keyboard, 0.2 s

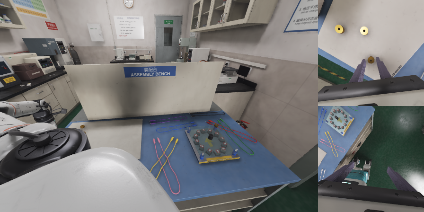R 311 49 -65, 0 100 0, 59 0 -81, 128. L -598 534 438, 0 100 0, 74 0 -67, 41. Base. Head 54 32. Camera 574, 0 53 85, 100 0 0

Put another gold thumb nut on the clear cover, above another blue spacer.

L> f11
